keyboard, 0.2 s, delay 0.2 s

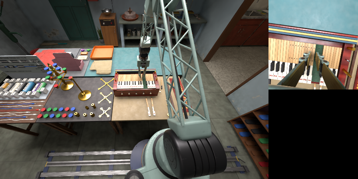R 86 827 796, 0 100 0, 100 0 2, 22. Base. Camera 1000, 0 81 59, 100 0 0

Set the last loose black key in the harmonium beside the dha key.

> d12 r11 w2
